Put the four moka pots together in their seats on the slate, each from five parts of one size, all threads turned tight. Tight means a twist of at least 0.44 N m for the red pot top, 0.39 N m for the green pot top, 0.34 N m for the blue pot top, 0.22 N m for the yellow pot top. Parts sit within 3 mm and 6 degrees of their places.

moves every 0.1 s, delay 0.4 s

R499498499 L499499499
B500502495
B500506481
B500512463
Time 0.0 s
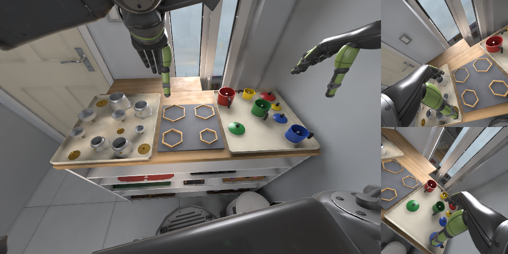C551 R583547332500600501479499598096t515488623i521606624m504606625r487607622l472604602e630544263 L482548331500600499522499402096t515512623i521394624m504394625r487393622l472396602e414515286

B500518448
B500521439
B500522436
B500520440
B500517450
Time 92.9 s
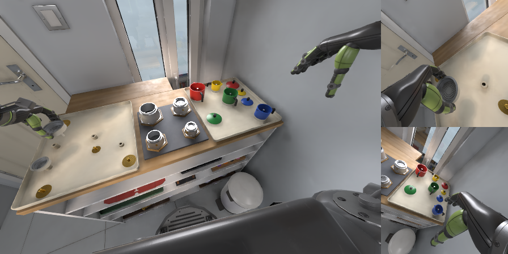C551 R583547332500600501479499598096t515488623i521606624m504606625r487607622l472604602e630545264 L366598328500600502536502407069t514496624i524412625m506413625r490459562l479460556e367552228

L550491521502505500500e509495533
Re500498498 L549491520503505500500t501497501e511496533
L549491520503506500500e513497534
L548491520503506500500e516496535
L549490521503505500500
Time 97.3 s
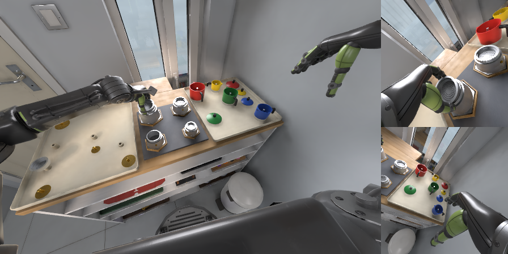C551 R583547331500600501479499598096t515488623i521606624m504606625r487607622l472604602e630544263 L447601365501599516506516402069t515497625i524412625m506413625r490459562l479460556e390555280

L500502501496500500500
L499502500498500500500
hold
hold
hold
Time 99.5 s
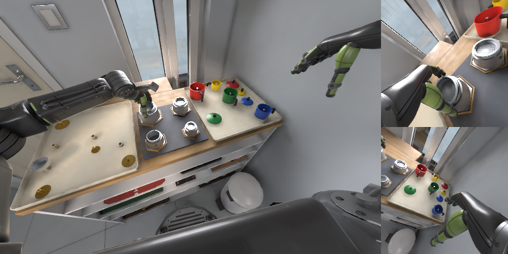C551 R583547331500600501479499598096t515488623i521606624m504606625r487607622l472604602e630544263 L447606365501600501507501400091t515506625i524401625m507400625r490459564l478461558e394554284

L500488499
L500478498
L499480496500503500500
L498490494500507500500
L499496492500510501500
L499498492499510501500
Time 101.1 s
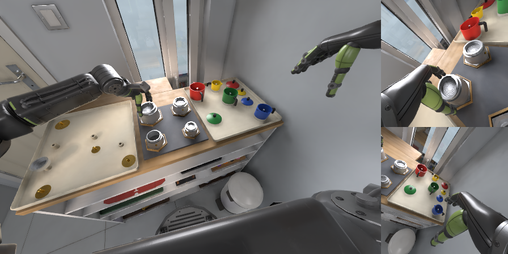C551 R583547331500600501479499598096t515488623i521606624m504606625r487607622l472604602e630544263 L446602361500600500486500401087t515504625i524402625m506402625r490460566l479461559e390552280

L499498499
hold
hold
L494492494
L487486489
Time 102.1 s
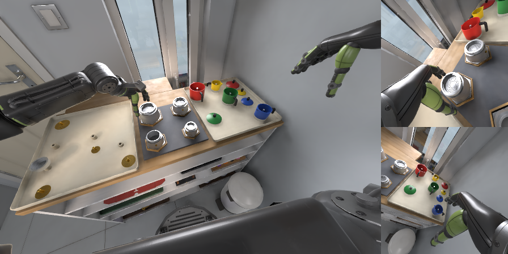C551 R583547331500600501479499598096t515488623i521606624m504606625r487607622l472604602e630544263 L443598358500600500487500401087t515504625i524402625m506402625r490460566l479461559e388551278

L455503467499490499500
L455503467500490500500
L455503467500491500500
L455502467499491500500
L455503467499490500500
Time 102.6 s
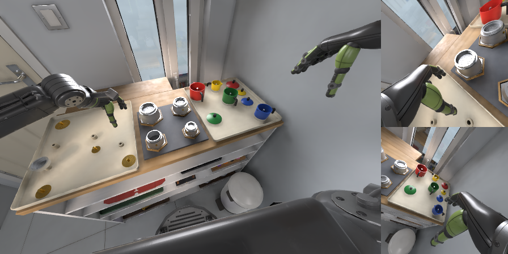C551 R583547331500600501479499598096t515488623i521606624m504606625r487607622l472604602e630545263 L421598343500600500505500400087t515504625i524402625m506402625r490460566l479461559e375551260

L456503468500490500500
L455502468500491500500
L455503467500491500500
L456503467500490500500
L456503468500490500500
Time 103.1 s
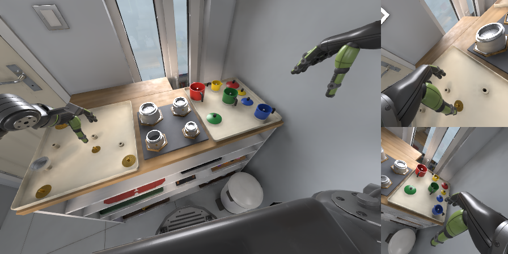C551 R583547332500600501479499598096t515488623i521606624m504606625r487607622l472604602e630545263 L397600325500600500523500403087t515504625i524402625m506402625r490460566l479461559e367552235

L456503469500490500500
L459505471500490500500
L463507474500490500500e506501475
L474512481499494500500e504502483
L484515489e502501491
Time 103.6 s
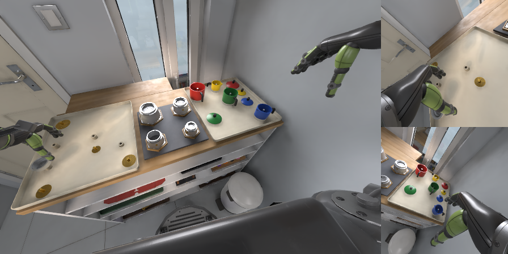C551 R583547332500600501479499598096t515488623i521606624m504606625r487607622l472604602e630545264 L373602307500600500540500409087t515504625i524402625m506402625r490460566l479461559e368552211

L492512495e501500496
L498506499
L500502501
hold
hold
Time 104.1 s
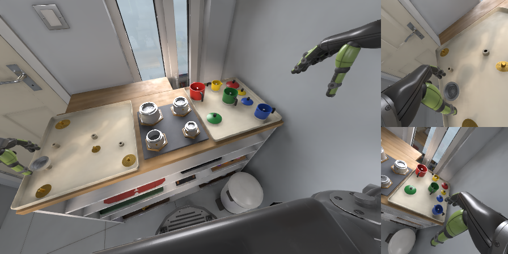C551 R583547332500600501479499598096t515488623i521606624m504606625r487607622l472604602e630544264 L358608297500600500550499414087t515504625i524402625m506402625r490460566l479461559e370552199

L501499500
L501500500t500495500i500506500m500506500
L501506501t500489500i500512500m500512500
L502512502i500512500m500512500
L501512502t500490500i500512500m500512500
L500509501t500490500i500506500m500510500
L500504501t500490500i500505500m500505500
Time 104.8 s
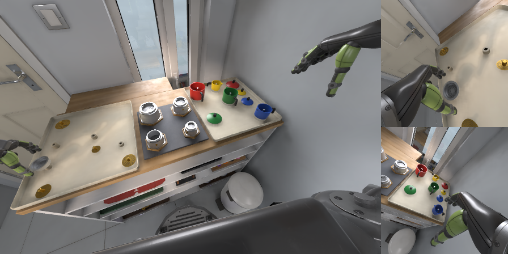C551 R583547332500600501479499598096t515488623i521606624m504606625r487607622l472604602e630544263 L358609297500600500550500413085t515503625i524404625m506403625r490460566l479461559e370552199

Lt500502500i500501500m500501500
Lt500501500i500503500m500501500r500500499l500500499
Lr500499498l500500498
Lt501497500i500503500m500503500r500500497l500500497
Li500503500r500500497
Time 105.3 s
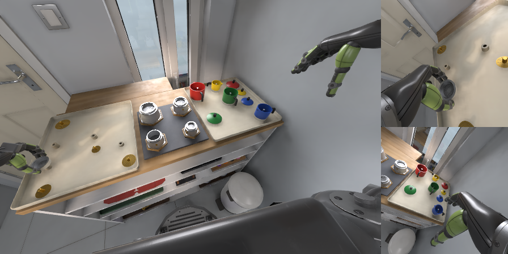C551 R583547332500600501479499598096t515488623i521606624m504606625r487607622l472604602e630544263 L358614297500600500550500413053t515488625i524419625m506421625r490460566l479461559e370552201

Lr500499498
L500498500t500497500m500502500
L501487500
L502476500t500496500l500500499
L510473502i500502500
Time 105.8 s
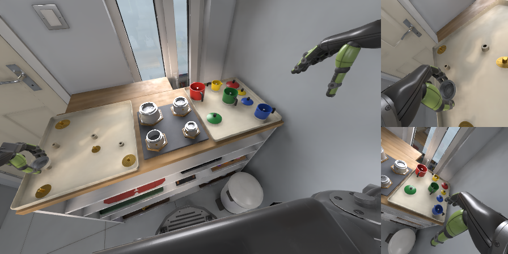C551 R583547332500600501479499598096t515488623i521606624m504606625r487607622l472604602e630544263 L358614297500600500550500413052t515489625i524422625m506422625r490460563l478460557e370552201

L521477505t500496499i500503499m500502499
L534484509500505501500
L544489512500510503500
L551492514500511503500
L553493514500510502500
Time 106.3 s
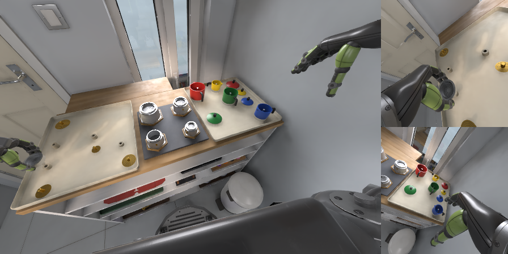C551 R583547332500600501479499598096t515488623i521606624m504606625r487607622l472604602e630544263 L360606298500600500550500414050t515488625i524423626m506423626r490459562l478460556e370551200

L552494514500510502500
L552494514500509502500
L552494514500509502500e497499540
Re500501500 L552494514499509501500e499495544
L551493514500509502500
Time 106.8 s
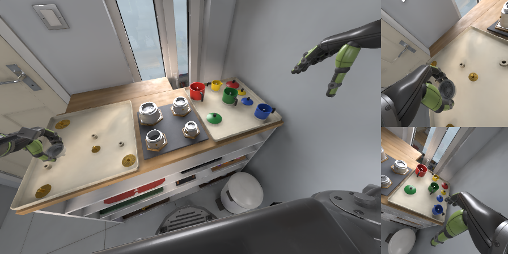C551 R583547332500600501479499598096t515488623i521606624m504606625r487607622l472604602e630544263 L383600304496600501537502407049t515488624i524424625m506424625r490459562l478461556e368552208

L552493514500510502500
L552493514500510502500
L551494513500509502500
L551494513500509502500e519493553
L551493513500509502500e524491553
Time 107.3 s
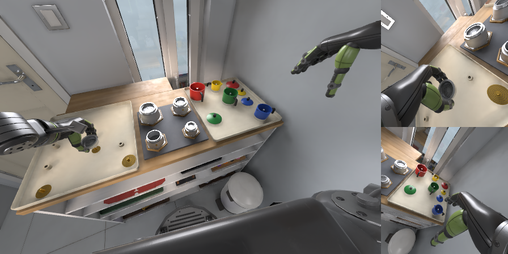C551 R583547332500600501479499598096t515488623i521606624m504606625r487607622l472604602e630544263 L414597313492600502519503402049t515488624i524424625m506424625r490459562l478461556e367551236

L550493513500509502500e528492550
L549494513500510502500e530494546
L544499511500508501500e530497539
L535504509501506501500e525500530
L521514505501504500500
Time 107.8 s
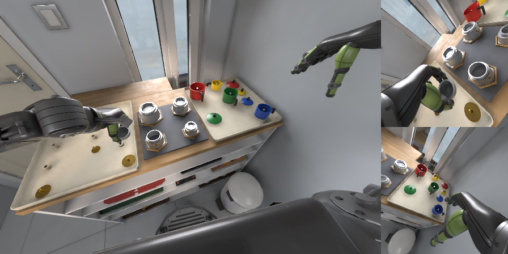C551 R583547332500600501479499598096t515488623i521606624m504606625r487607622l472604602e630544263 L439594321489599503503503400049t515488624i524424625m506424625r490459562l478461556e375548260

L509520501
L502517499
L499510499500500500500
L499504499
L500501499
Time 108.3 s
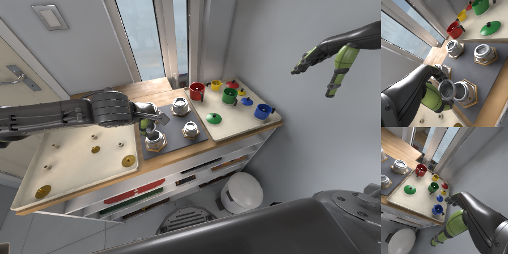C551 R583548331500600501479499598096t515488623i521606624m504606625r487607622l472604602e630545263 L460596327487599505490504401049t515488624i524424625m506424625r490459562l478461556e388548278

hold
hold
hold
L499504500498499504500
L500508502496499507500
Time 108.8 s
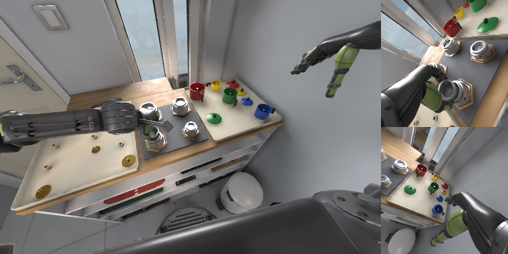C551 R583548331500600501479499598096t515488623i521606624m504606625r487607622l472604602e630545263 L461601327487599505489503401049t515488624i524424625m506424625r490459562l478461556e389551279

L501506501497499505500
hold
L498499499500500500500
hold
Lt499496500i499502501
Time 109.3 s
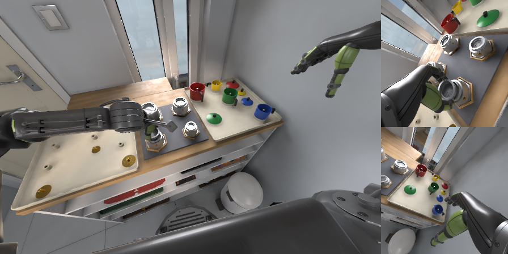C551 R583548332500600501479499598096t515488623i521606624m504606625r487607622l472604602e630545263 L461604327481598501490499400049t515488624i524424625m506424625r490459562l478461556e392551282

hold
L500499499
hold
hold
L500500498
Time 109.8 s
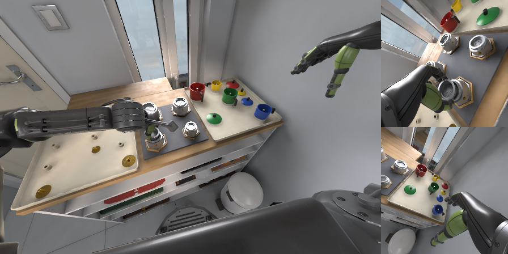C551 R583547331500600501479499598096t515488623i521606624m504606625r487607622l472604602e630545263 L461604327480598500491499400049t515488624i524423625m506424625r490459562l478461556e393551283

hold
L500499499
hold
hold
L499499499
hold
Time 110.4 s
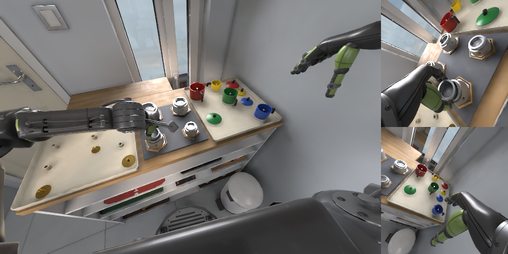C551 R583548331500600501479499598096t515488623i521606624m504606625r487607622l472604602e630545263 L461604327480598500491499400049t514488624i524424626m506424625r490459562l478461556e393551283

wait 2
L499500498
L499501498
L500502498
L501502498
hold
L501500499
L500500499499500496500t501496500i500502499
L497501499498500492500
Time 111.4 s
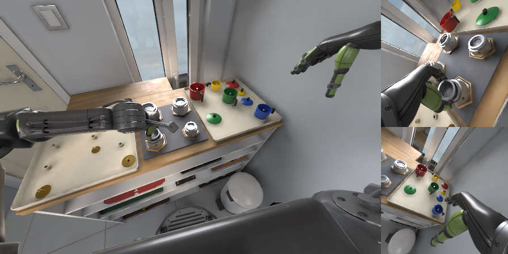C551 R583548331500600501479499598096t515488623i521606624m504606625r487607622l472604602e630545263 L461605327480598501491499400049t514488624i524424626m506424625r490459562l478461556e393552283

L496501499497500489500
L496501500498500489500
L496501500498500492500
L497501499499500494500
hold
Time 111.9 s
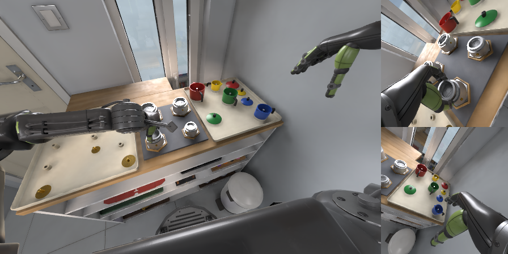C551 R583548331500600501479499598096t515488623i521606624m504606625r487607622l472604602e630545263 L461606327486599499491497400049t514488624i524424625m506424625r490459562l478461556e391553281

L499500499
hold
hold
hold
hold
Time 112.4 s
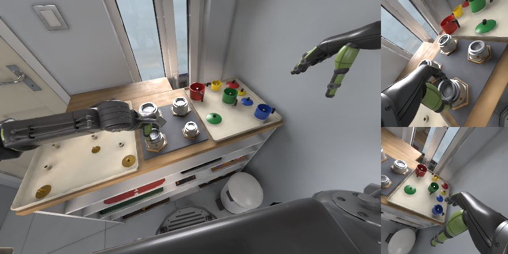C551 R583548332500600501479499598096t515488623i521606624m504606625r487607622l472604602e630545263 L461607327499600496490496401049t515488624i524424625m506424625r490459562l478461556e386556276

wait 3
L499501499t500498500i500501500m500501500e500497501
L499502499t500501500i500501500m500501500
L499503498499500500500t500502500i500498500m500498500
L499504498t500503500i500497500m500497500
L499505498t500502500
L499505498
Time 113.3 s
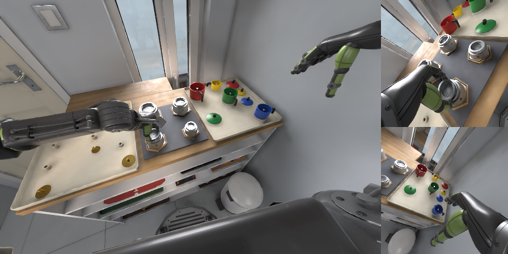C551 R583547332500600501479499598096t515488623i521606624m504606625r487607622l472604602e630544263 L461607327499600496490496401049t515488624i524424625m506424625r490459562l478461556e386555276

Lt500499500
hold
Lm500499501
hold
Lt500504500i500494500m500492501r500500501l500500501
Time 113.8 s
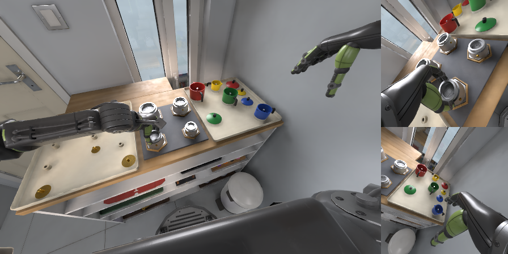C551 R583547331500600501479499598096t515488623i521606624m504606625r487607622l472604602e630544263 L461608327499600496490496401055t514491624i524420625m506421624r490459562l478461556e386556276

L499501499500499500500i499492500m500490501r500500502l500500502
L499500499m500489501r500501503
L499498499i500498500m500495500r500501503l501500502
L500495499t501500500m500501500
L500490499l501500501
L499486499m500502500l500500501
L499489498
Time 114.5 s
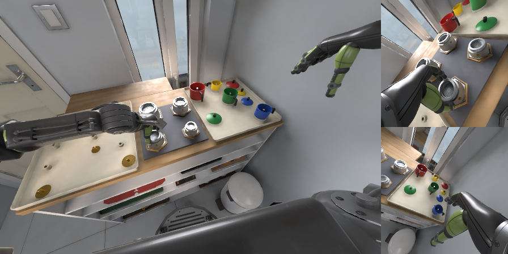C551 R583547332500600501479499598096t515488623i521606624m504606625r487607622l472604602e630544263 L461609327499600496491496400067t514493624i523412625m506411625r490459564l478461557e386556276

hold
hold
hold
L495492496t500488500i500513500m500512500
L491485492
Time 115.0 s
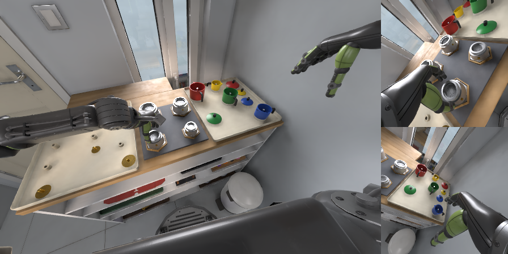C551 R583547331500600501479499598096t515488623i521606624m504606625r487607622l472604602e630544263 L461604327499600496491496400066t515493624i524413625m506413625r490460566l478461559e386554276

L485487486500504500500t500488500i500512500m500512500
L480494482501508499500t500490500i500511500m500512500
L476500479502513499500t500491500i500505500m500505500
L473505477502516499500t500496500i500505500m500505500
L472508476502517499500t500497500i500503500m500503500
L472511475501517499500i500502500m500502500
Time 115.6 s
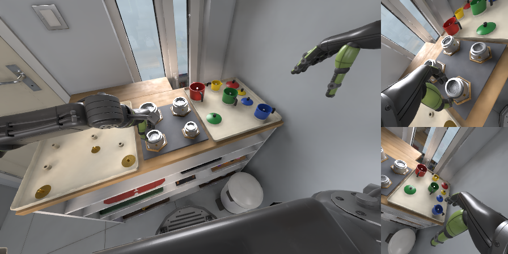C551 R583547331500600501479499598096t515488623i521606624m504606625r487607622l472604602e630544263 L457601324499600496489496401043t515482624i524425625m506424625r490460566l478461559e382552272

L474514477501515500500t500497499i500502499m500502499r500500498l501500499
L477516481501512500500i500501500r500500501l501500500
L483520486501507500500t500499500m500501500r500500501
L488523490i500499501l500500501
L493517495500501500500
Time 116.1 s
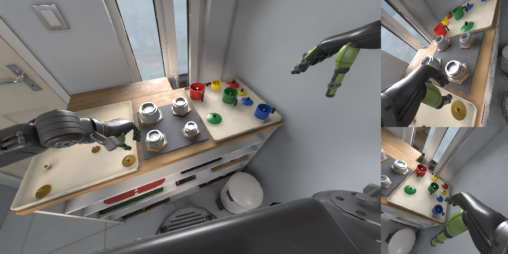C551 R583547332500600501479499598096t515488623i521606624m504606625r487607622l472604602e630544263 L442605311500600499459499409026t515474625i524433625m506433625r490460566l478461559e369555242

L497508498
hold
L500500500
hold
hold
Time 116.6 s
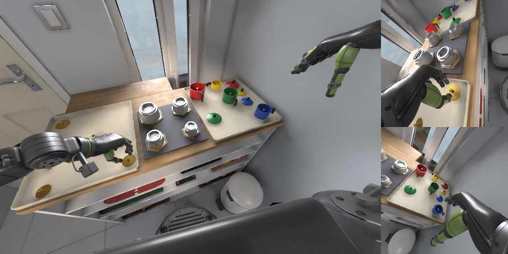C551 R583547332500600501479499598096t515488623i521606624m504606625r487607622l472604602e630544263 L435614305500600500450500413024t515473624i524433626m506434625r490460566l479461559e367557233

hold
hold
L500499500
hold
L500499500
L500499500
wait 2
L500507499t500495500i500507499m500505500
L500515499e500501502
L499514499i500506500m500505500
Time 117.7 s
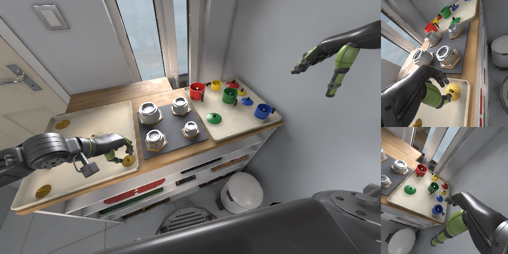C551 R583547332500600501479499598096t515488623i521606624m504606625r487607622l472604602e630544263 L435614306500600500450500413024t515473624i524433626m506434625r490460566l479461560e367557233

L499509500t500496500i500504500m500505500
L500505499t499496500i500504500m500505500
Lt499496500i500505500m500505500
Lt500496500i500505500m500505500
Lt500496500i500505500m500505500
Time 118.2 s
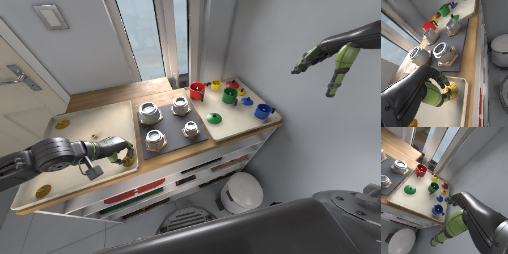C551 R583547332500600501479499598096t515488623i521606624m504606625r487607622l472604602e630544263 L435620305500600500450500413012t516468624i524441625m506440625r490460566l479461560e367558234

Lt500499500m500503500
Lt501495498i499502499m500501498r500500499l500500499
Lt501491496i498503498m500503497r500500497l500500497
L499498500t501491497l501500497
L500486501t501493498m500504499r500500497
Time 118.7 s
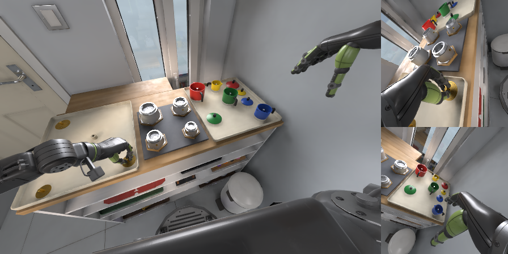C551 R583547332500600501479499598096t515488623i521606624m504606625r487607622l472604602e630544263 L436620305500600500450500413003t515464625i524446626m506446626r490460566l479461560e367558234

L502473504t500495499m500503499r500500497l501499498
L509467512l500500498
L515467521r500500497l500500498
L521471531i500503499r500499498l500500498
L526476538500499500500
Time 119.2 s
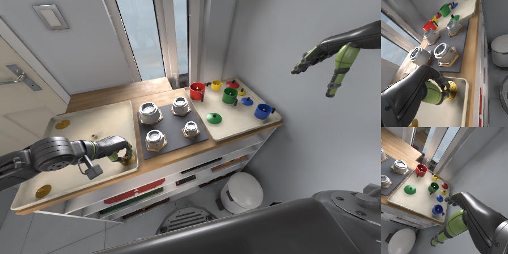C551 R583547332500600501479499598096t515488623i521606624m504606625r487607622l472604602e630544263 L436617306500600500450500413002t515462624i523446625m507446625r490460563l479461557e367557234

L529482541e520492552
L529485542500499500500r499499499l500499499e524491550
L529487543501499500500t500494498m499503499e527494546
L529489543t500493498i499504499r500499498e530496543
L530490543501499499500t500492498m499504499r500499498l500499499e532496540
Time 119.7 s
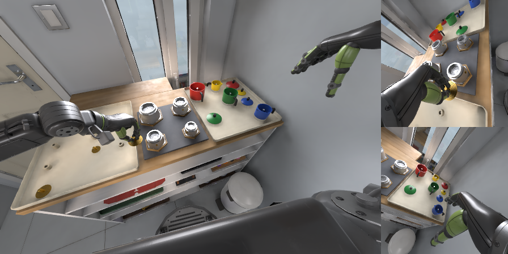C551 R583547332500600501479499598096t515488623i521606624m504606625r487607622l472604602e630544263 L446602321500600500451500413002t515463624i524446625m507446625r490459560l479460554e371554251

L529490543m500504498e534495537
L529489543501499500500t501492498i499504499r500499498l500499499
L529489543501498500500i499505498m500504498l500500499
L529491544
L528493543502499500500
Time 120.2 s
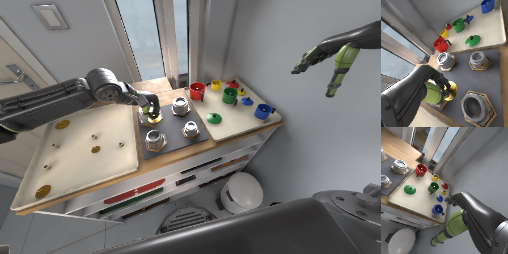C551 R583547332500600501479499598096t515488623i521606624m504606625r487607622l472604602e630545263 L462596345501600499452500412000t515462624i524446625m506446625r490458558l478459552e387550276

L527498541502499499500
L524504537
L516512526
L508517515
L501515506
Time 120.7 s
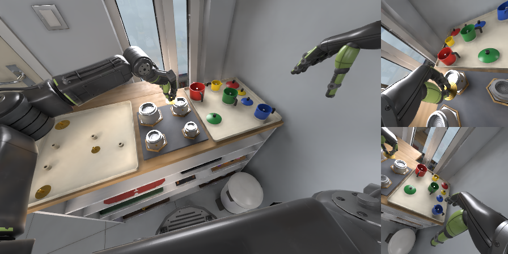C551 R583547331500600501479499598096t515488623i521606624m504606625r487607622l472604602e630545263 L478592369500600500454500411000t515461624i525447625m506447625r490457556l478458551e409549293

L499509501
L498504499
L499502499
hold
hold
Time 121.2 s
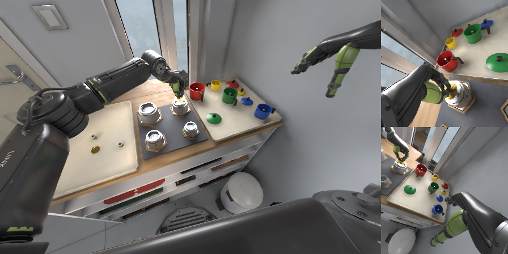C551 R583547331500600501479499598096t515488623i521606624m504606625r487607622l472604602e630544263 L485599379501600500455501411000t515461624i525447625m506447625r490457556l478458551e423553299

hold
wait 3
L499498497
hold
hold
hold
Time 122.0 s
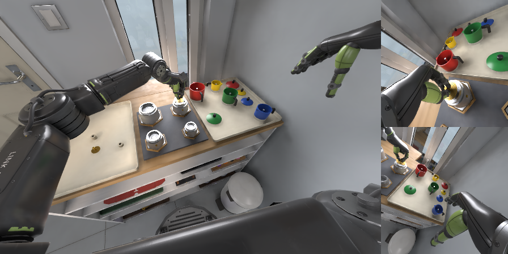C551 R583547331500600501479499598096t515488623i521606624m504606625r487607622l472604602e630545263 L485601379501600501455501411000t515461624i525447625m506447625r490457556l478458551e423554299

hold
L499499499
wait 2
L500502499501500499500e500499500
L500506499502500499500
L499507499
L499506499
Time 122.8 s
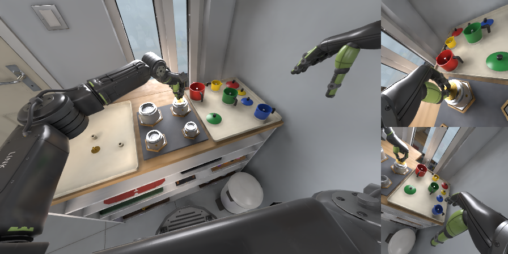C551 R583547331500600501479499598096t515488623i521606624m504606625r487607622l472604602e630545263 L485600379501600501455501411000t515461624i525447625m506447625r490457556l478458551e423554299

L499505499
L499504498
L499502498
L499501499
hold
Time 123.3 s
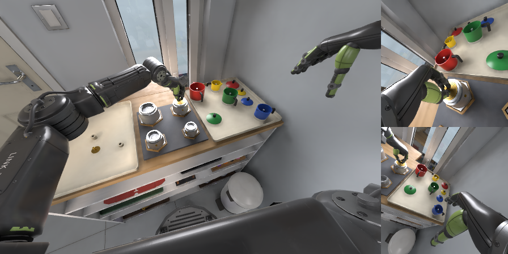C551 R583547331500600501479499598096t515488623i521606624m504606625r487607622l472604602e630545263 L485604379502600502455503411000t515461624i525447625m506447625r490457556l478458551e422555299

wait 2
L499500499500499500500t501494498i499503499m500502499
L499499499500498500500t500501499i499497500m500496500r500501502l501501503
Lt500509500i501490500m500489500r500502507l501502507
Lt500511500i499489500m500488500r500502506l500502505
L499498498i499489500m500490500
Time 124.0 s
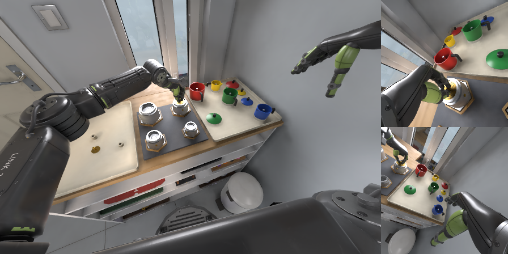C551 R583547331500600501479499598096t515488623i521606624m504606625r487607622l472604602e630545263 L485605379502600502455503411000t515461624i525447625m506447625r490457556l478458551e422556299

L499495498i499494500m500496500r500500502l500500502
L498485498i500498500r500500502
L497476496r500500502
L489476491r500500502l501500501
L479481484500499499500r500500502
